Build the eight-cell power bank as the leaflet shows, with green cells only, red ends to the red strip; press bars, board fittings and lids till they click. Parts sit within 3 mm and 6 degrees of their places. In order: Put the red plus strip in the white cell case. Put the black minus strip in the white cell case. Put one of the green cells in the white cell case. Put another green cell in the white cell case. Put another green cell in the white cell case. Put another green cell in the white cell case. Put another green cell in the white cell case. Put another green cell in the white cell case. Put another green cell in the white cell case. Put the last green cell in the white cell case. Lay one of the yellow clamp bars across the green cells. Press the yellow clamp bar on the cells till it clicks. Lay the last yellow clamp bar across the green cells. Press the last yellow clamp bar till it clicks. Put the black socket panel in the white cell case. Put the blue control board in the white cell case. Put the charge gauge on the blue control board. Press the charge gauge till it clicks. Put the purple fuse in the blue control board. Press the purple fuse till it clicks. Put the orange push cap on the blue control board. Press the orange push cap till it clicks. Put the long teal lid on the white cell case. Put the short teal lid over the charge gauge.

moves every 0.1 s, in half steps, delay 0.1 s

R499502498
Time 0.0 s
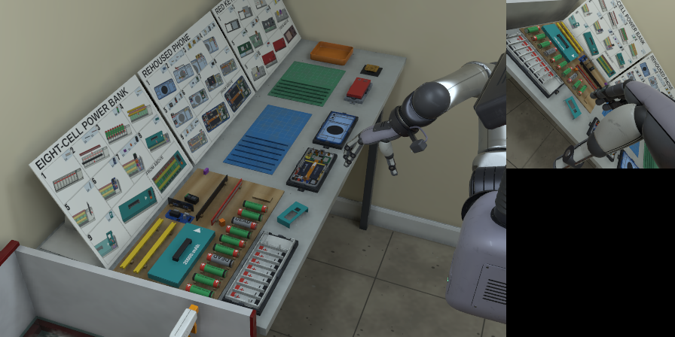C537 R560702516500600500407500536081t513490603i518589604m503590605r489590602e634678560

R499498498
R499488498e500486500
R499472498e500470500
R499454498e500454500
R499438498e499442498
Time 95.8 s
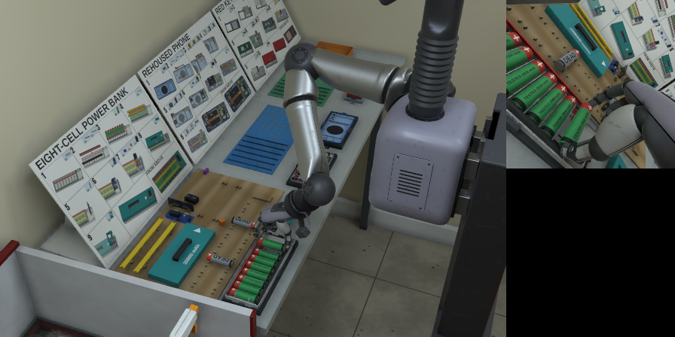C537 R509754514498600501408498540040t512504605i513574605m505537553r492536547e528668567

Rt501506500i500494500
Rt500499500i500501500
Rt499498500i501502500
Rt499497500i500503500
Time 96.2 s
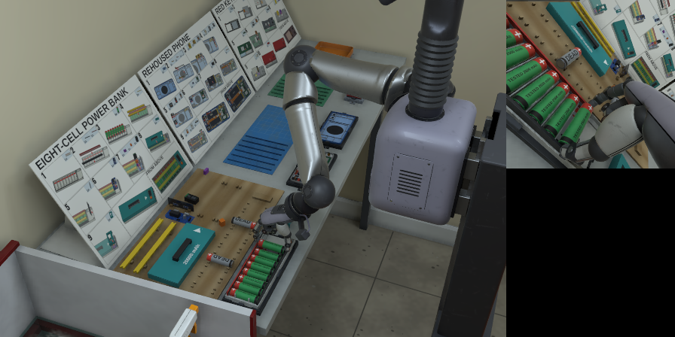C537 R509756514498600501408498540042t513502604i513576605m505537553r492536547e527670566

Rt500496500i501504500
Ri500505500m500499504r500499504
Ri500503500m500500505
Rm500500506r500499504
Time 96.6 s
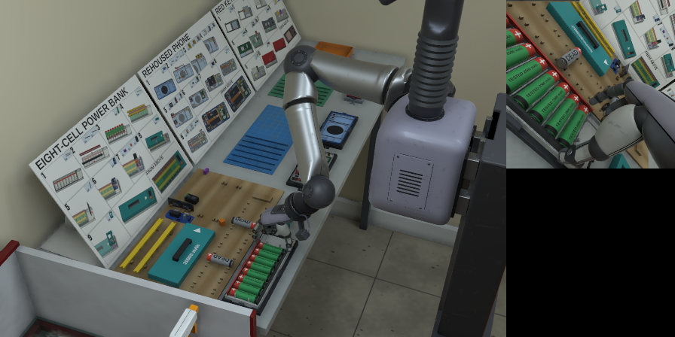C537 R509756514498600501408498540048t512498604i513581605m505537555r492535549e527670566

Rm500500505r500499505
Rm500500504
Rr500499504
Rm500500502
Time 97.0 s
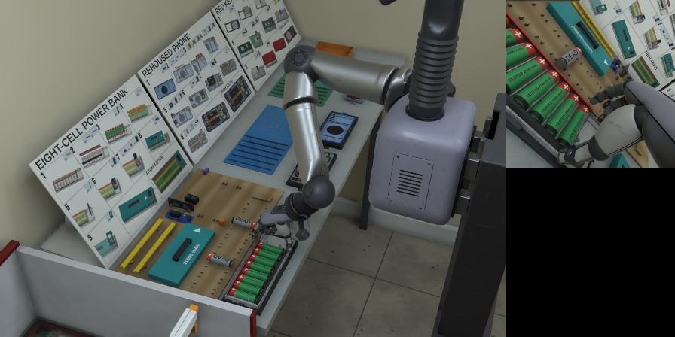C537 R509756514498600501408498540049t512497604i513581605m505537561r492534554e527670566

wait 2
R494490499
R484480499t500504500i500495500
R451478502t500512500i500488500
R416482506t500512500i500488500
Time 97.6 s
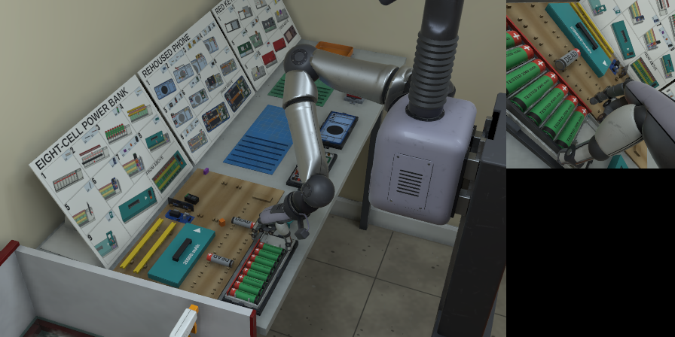C537 R508754514498600501408498540048t512498604i513580605m505537562r492533556e527668567

R383490508t500511500i500488500e499484496
R363496508499500498500t500510500i500488500e496496491
R353498508t500509500i500488500e491504484
R350500508t500509500i500489500
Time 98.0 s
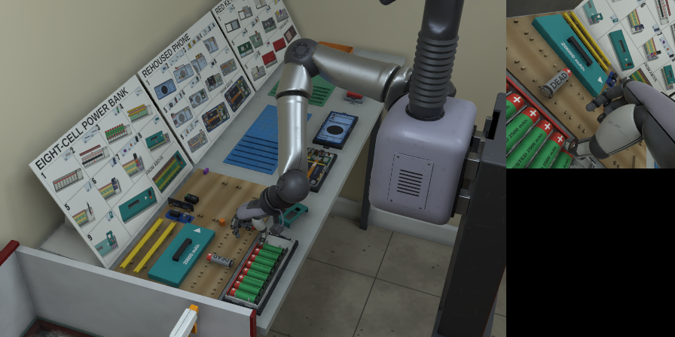C537 R492752515499600501408498540027t512512605i513565605m505537562r492533556e527665566

R349500509t500509500i500495500
R349500509500500500500t500501499i500497499
R349500509t501508498i501490497m500500499r500501499
R350502508t500501500i500499500m500499500r500501500
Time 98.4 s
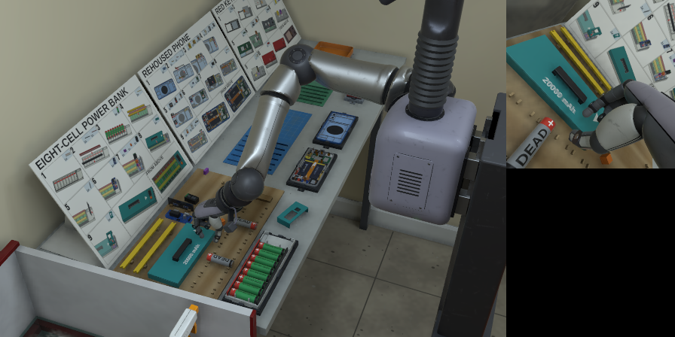C537 R469752517500600501409500540012t512521605i513555605m505537562r492533556e525667561

R362506510498500501500t501509498i501493498m500500499r500500499
R380514508t501514496i502489496m500500497r500500497
R416524506t500499500i500501500m500501500r500499500
R451532502500498500500t500503500i500498500m500500499r500500499
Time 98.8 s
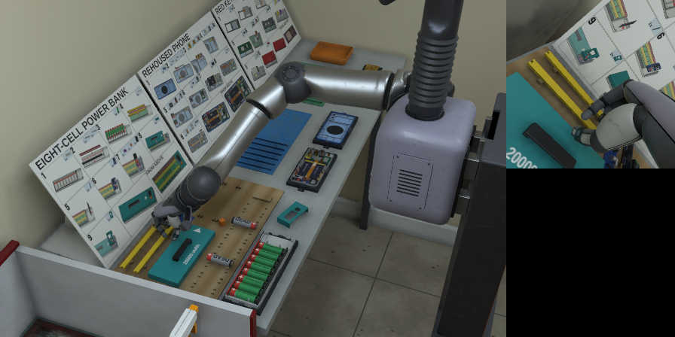C537 R447753518500600500409500540000t513529603i514547603m505537561r492534554e521673551

R480528500t499493503i498510504m500500502r500500502
hold
hold
hold
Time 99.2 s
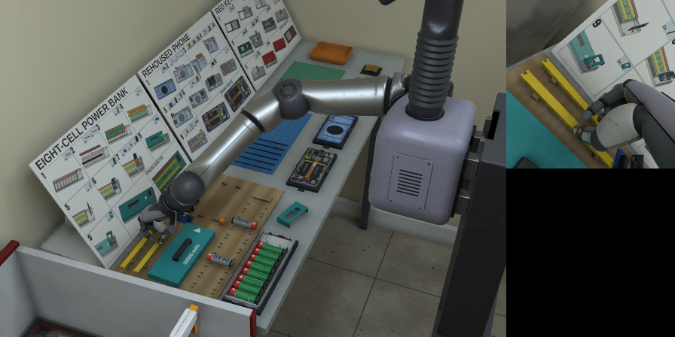C537 R441757519501600500408501540005t513527604i513552605m505537562r492534555e520679545

Rt500499500i500501500
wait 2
R500502500
hold
R500504500
R499512498
R500520497
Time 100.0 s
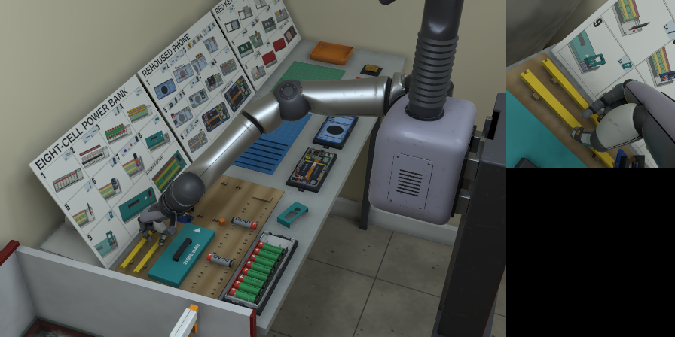C537 R440757519500600500408500540008t513525604i513554606m505537562r492534555e520679545

R500524497
R502524499
hold
R500510500
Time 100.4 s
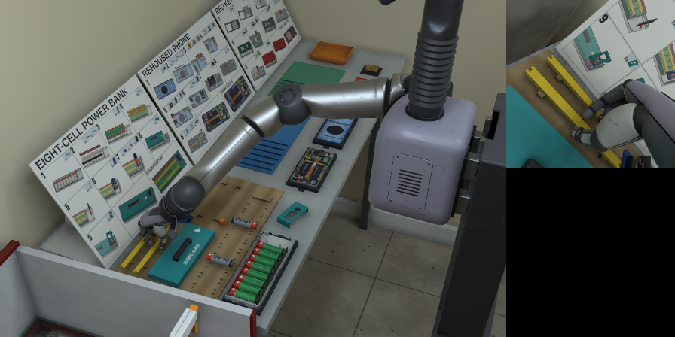C537 R440760518500600500408500540008t513525604i513554606m505537562r492534555e520681544

R500506500
Rt500504500i500494500
Rt500505500
Rt500505500i501493500
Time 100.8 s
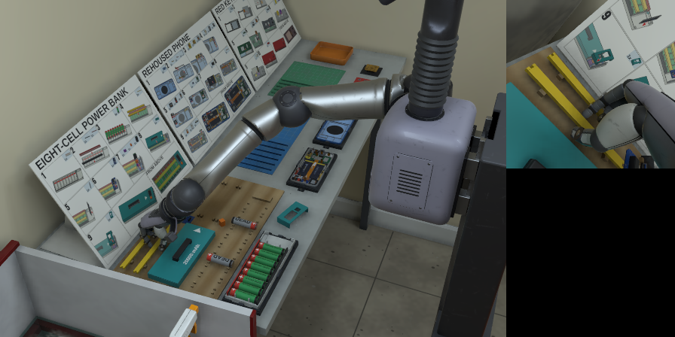C537 R440761519500600500408500540007t513525604i513553606m505537562r492534555e520682543

Ri501494499
Rt500504499i501494498
Rt501508497i502490496m500500497r500500498
R502500499t501509497
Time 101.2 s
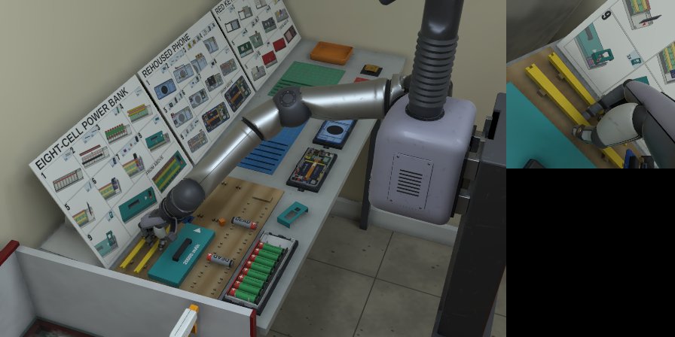C537 R440761519500600500408500540003t512527605i513549606m505537562r492534555e520682543

R502490499t501511497i501490497r500500497
R504476499m500500497
R518460494r500500498
R539452485t501509497m500500497r500500498e505452539
